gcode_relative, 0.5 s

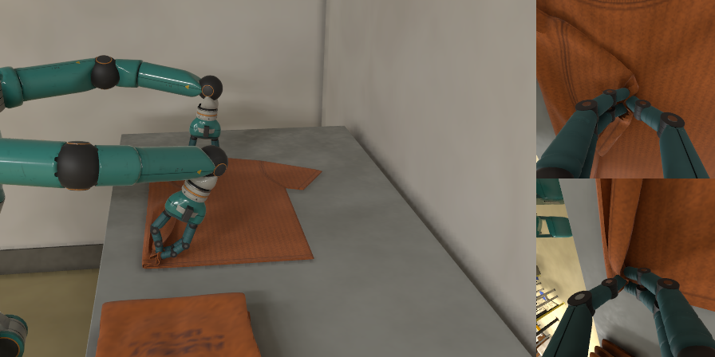R 535 -204 33, -48 1 -88, 88 0 -48, 0, tips 0 -8 145, 12 6 147, -12 4 146. L 646 306 35, -14 1 -99, 99 0 -14, 0, tips 0 9 145, 12 -3 147, -12 -4 146. Base. Camera 565 -1582 763, 14 92 -38, 99 -14 1

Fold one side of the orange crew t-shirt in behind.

T1 G91 G1 X6.5 Y-0.5 Z0.7 A-0.1 B-7.2 C-0.1 S47.4
T1 M100 (thumb) 0.0 -56.6 20.2
T1 M100 (index) 0.0 53.4 14.4
T1 M100 (middle) 0.0 51.7 13.7
T2 G91 G1 X6.2 Y0.6 Z-0.2 A0.2 B-3.5 C-0.1 S47.4
T2 M100 (thumb) 0.0 56.4 19.9
T2 M100 (index) 0.0 -56.4 14.8
T2 M100 (middle) 0.0 -53.7 13.7
